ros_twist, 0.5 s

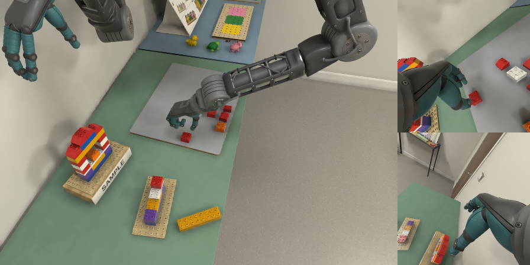R 379 -85 475, 0 0 -100, 100 0 0, 96, tips 15 -12 123, 21 106 124, 4 106 125, -13 107 122. L 120 45 84, 1 0 -100, -18 98 0, 40, tips 15 -19 124, 24 -74 125, 6 -74 125, -10 -40 66. Base. Camera 653 391 800, -56 -31 -77, -47 88 0

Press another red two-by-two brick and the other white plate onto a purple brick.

right_twist: {linear: {x: 0.000, y: 0.000, z: 0.000}, angular: {x: 0.00, y: 0.00, z: 0.00}}
right_gripper: {position: 0.096}
right_thumb: {thumb_x: 0.000, thumb_y: 0.000, thumb_z: 0.000}
right_index: {index_x: 0.000, index_y: 0.000, index_z: 0.000}
right_middle: {middle_x: 0.000, middle_y: 0.000, middle_z: 0.000}
right_ring: {ring_x: 0.000, ring_y: 0.000, ring_z: 0.000}
left_twist: {linear: {x: -0.012, y: -0.003, z: -0.032}, angular: {x: 0.00, y: 0.00, z: -0.01}}
left_gripper: {position: 0.039}
left_thumb: {thumb_x: 0.000, thumb_y: 0.000, thumb_z: 0.000}
left_index: {index_x: 0.000, index_y: 0.000, index_z: 0.000}
left_middle: {middle_x: 0.000, middle_y: 0.000, middle_z: 0.000}
left_ring: {ring_x: 0.000, ring_y: 0.000, ring_z: 0.000}
cmd_vel: {linear: {x: 0.000, y: 0.000}, angular: {z: 0.000}}
